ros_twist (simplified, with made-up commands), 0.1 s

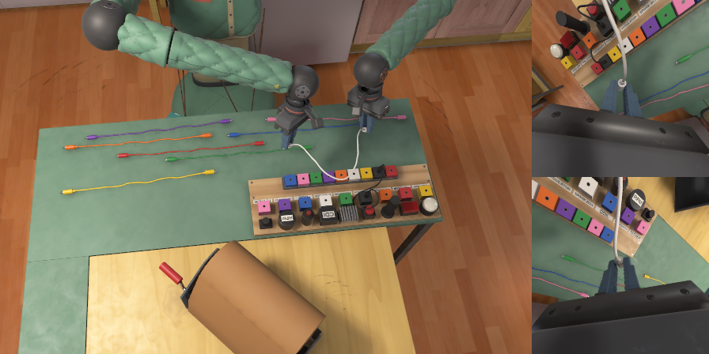R 761 168 203, 29 -16 -94, 66 -68 32, 13. L 731 406 202, 25 10 -96, -71 -65 -25, 13. Base. Camera 1468 -5 1451, -43 7 -90, 11 99 2

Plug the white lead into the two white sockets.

right_twist: {linear: {x: 0.007, y: 0.146, z: 0.010}, angular: {x: 0.67, y: -0.59, z: -0.63}}
right_gripper: {position: 0.000}
left_twist: {linear: {x: 0.007, y: -0.012, z: 0.005}, angular: {x: -0.68, y: -0.52, z: 0.52}}
left_gripper: {position: 0.000}
cmd_vel: {linear: {x: 0.000, y: 0.000}, angular: {z: 0.00}}
